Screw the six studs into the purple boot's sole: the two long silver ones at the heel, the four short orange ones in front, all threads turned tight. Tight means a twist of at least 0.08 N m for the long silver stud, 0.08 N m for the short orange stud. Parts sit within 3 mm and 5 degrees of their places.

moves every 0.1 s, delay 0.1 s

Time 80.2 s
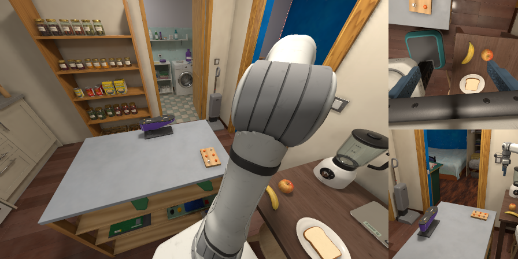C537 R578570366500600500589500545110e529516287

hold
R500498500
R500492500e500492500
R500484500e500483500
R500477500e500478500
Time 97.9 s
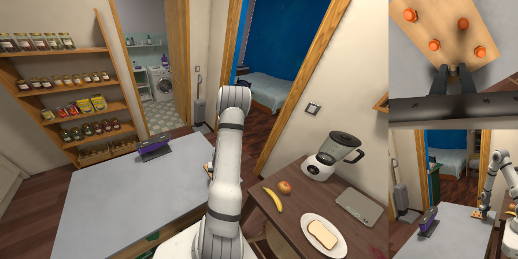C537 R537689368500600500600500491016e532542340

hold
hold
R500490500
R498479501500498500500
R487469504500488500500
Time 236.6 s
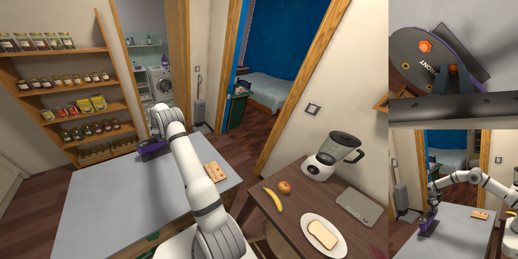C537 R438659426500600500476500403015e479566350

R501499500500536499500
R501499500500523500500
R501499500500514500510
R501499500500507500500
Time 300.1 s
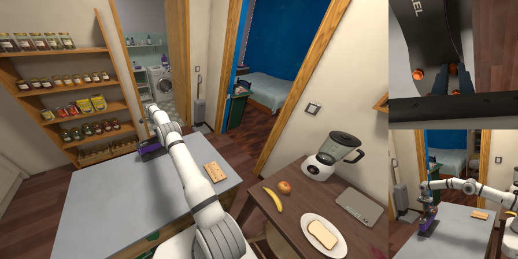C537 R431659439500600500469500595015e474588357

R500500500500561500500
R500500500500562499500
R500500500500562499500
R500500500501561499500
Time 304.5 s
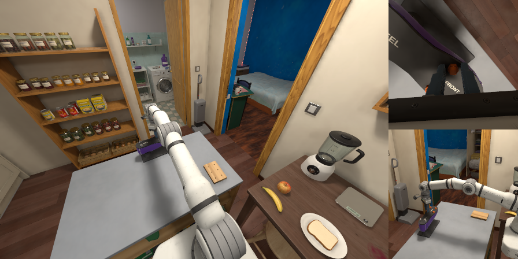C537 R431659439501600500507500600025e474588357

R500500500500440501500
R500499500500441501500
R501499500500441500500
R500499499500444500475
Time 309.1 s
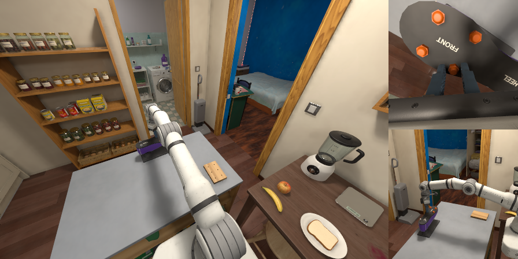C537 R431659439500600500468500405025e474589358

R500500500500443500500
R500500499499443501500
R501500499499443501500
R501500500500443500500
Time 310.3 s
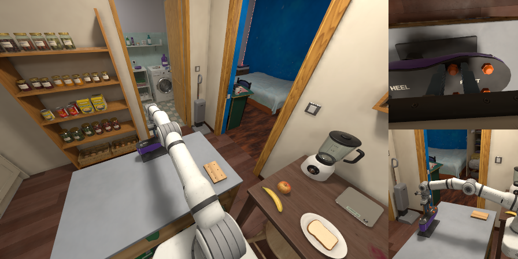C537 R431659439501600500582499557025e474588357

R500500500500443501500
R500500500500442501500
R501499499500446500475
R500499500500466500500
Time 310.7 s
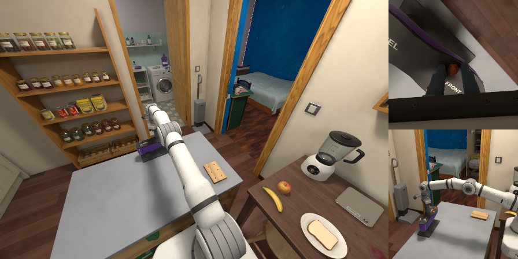C537 R431659439500600500512500599025e474588357

hold
hold
hold
R500500500500500500500
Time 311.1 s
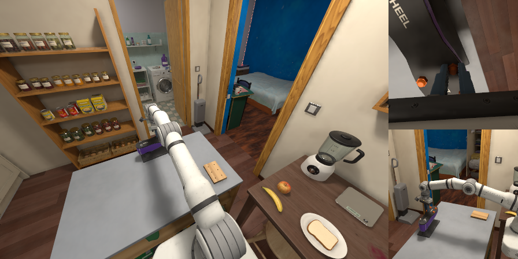C537 R431659439500600500482500598015e474588357

hold
hold
R500500500501523500500
R500500500501546500500
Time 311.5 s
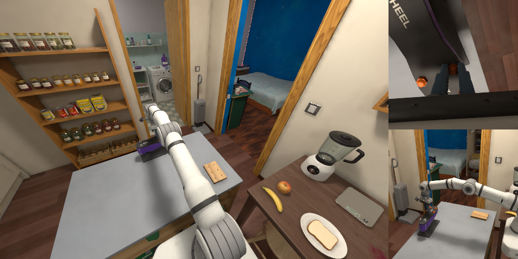C537 R431659439500600500485500599015e474588357

R500500500500556499500
R500500500500556499500
R500500500500557500500
R500500500500557500500
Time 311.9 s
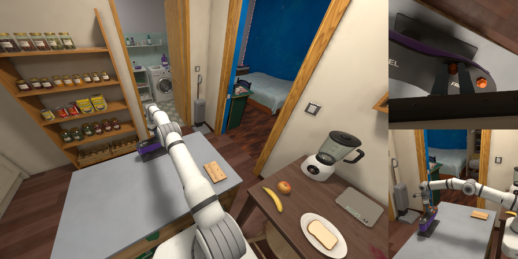C537 R431659439501600500561500579015e474589357

R500500500500557500500
R500500500500557500500
R500500500500557499500
R501500500500556499500
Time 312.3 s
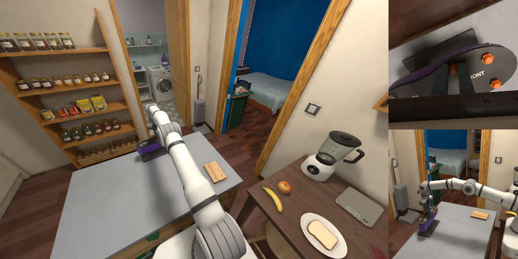C537 R431659439500600499600500508015e474589358

R501499500500556499500
R501499500500557499500
R501499500501557499500
R501499500501557499500
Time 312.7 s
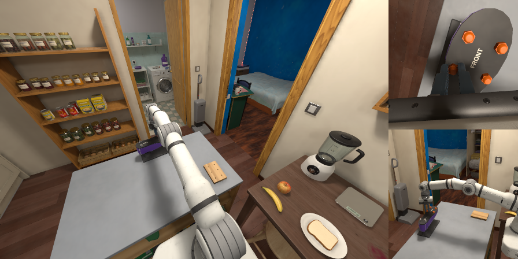C537 R431659439500600499573500432015e474589358

R501499500500557500500
R500499500500555500500
R500499500500550499500
R501499500500544499500
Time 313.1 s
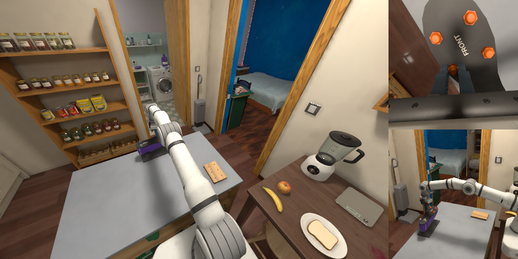C537 R431659439499600499501499400015e475589358

R501499500500536499500
R500499500500529500500
R500499500500522500500
R500499500500516499500
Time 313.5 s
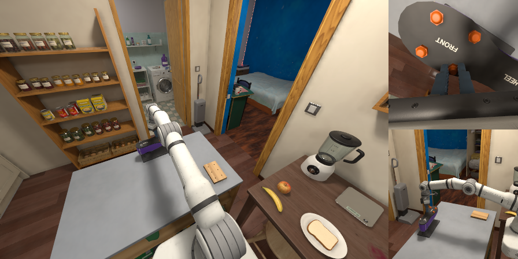C537 R431659439499600499453499412015e475589358

R500499500500509500500
hold
hold
hold
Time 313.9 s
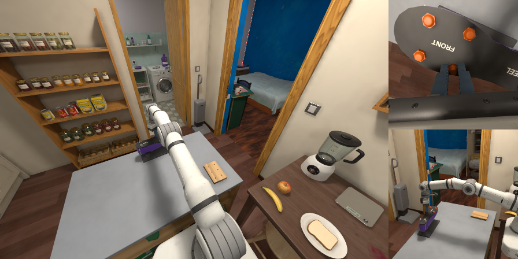C537 R431659439499600500444499417015e474589358

hold
R501499500500501500510
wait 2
R500500499
hold
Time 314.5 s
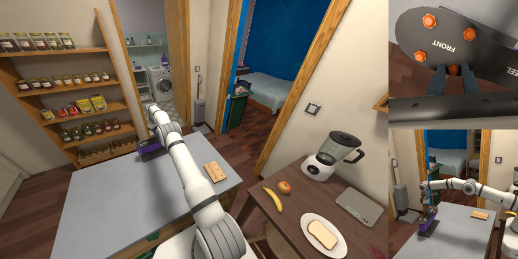C537 R431659439499600500444499417025e474588358

hold
hold
R500492500
R500483499
R503468494
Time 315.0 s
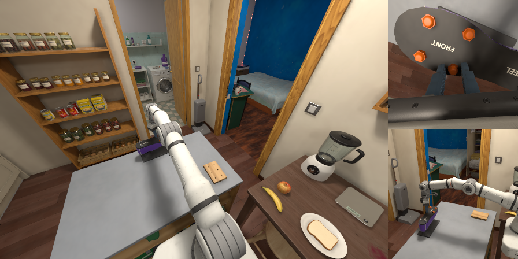C537 R431658439499600499444499417025e475588357

R507457488
R512449478
R516448471500500499500
R516454469
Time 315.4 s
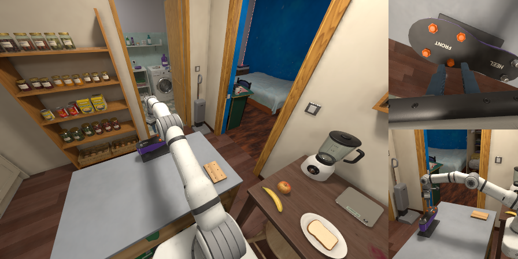C537 R434642434499600500444499417025e477572352

R514463472
R511475480500500500500
R507484487
R503493494
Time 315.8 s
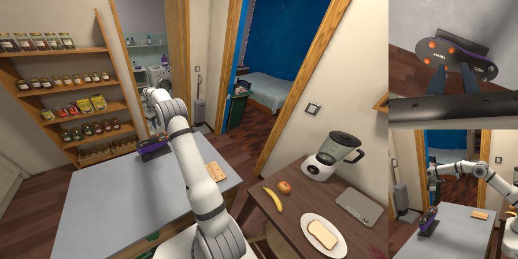C537 R440626423500600501444500417025e483553342

hold
hold
hold
hold
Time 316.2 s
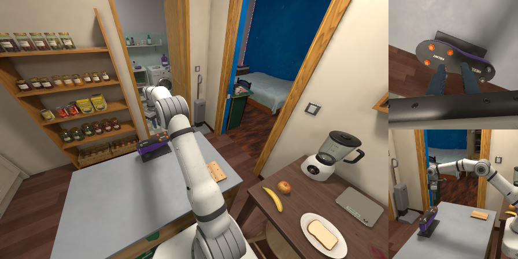C537 R440624421500600500444500417025e484551340

hold
hold
hold
hold
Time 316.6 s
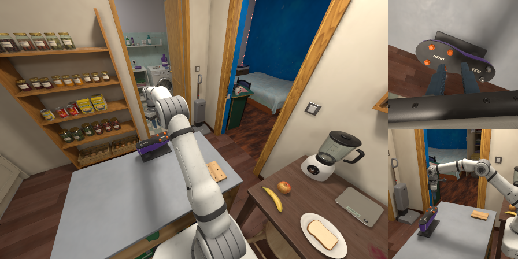C537 R440624421500600500444500417025e484551340

hold
hold
hold
hold
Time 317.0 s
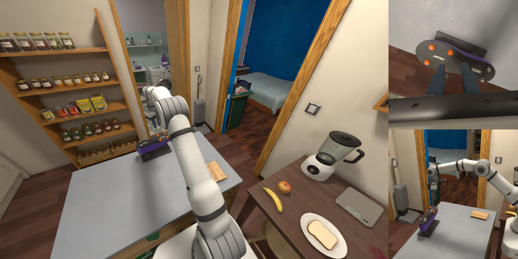C537 R440624421500600500444500417025e484551340

done
